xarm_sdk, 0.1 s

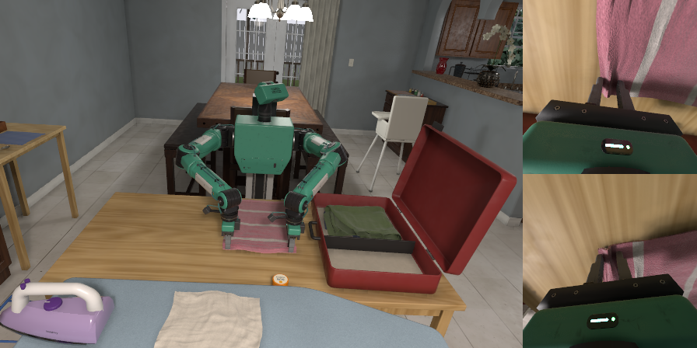R 762 -142 815, 1 -1 -100, -100 1 -1, 24. L 766 113 815, 0 0 -100, -100 1 0, 26. Base. Camera 1888 -69 1633, -91 4 -41, 1 100 6
right.set_servo_cartesian([761.7, -141.6, 815.5, -179.6, -0.3, -90.3])
right.set_gripper_position(188)
left.set_servo_cartesian([765.5, 113.1, 815.4, -179.8, -0.1, -90.7])
left.set_gripper_position(201)
base.move(0.0, 0.0, 0.0)

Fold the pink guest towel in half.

right.set_servo_cartesian([759.3, -141.9, 812.4, -179.7, -0.4, -90.4])
right.set_gripper_position(160)
left.set_servo_cartesian([761.1, 113.6, 811.3, -179.9, -0.1, -90.7])
left.set_gripper_position(155)
base.move(0.0, -0.1, 0.0)
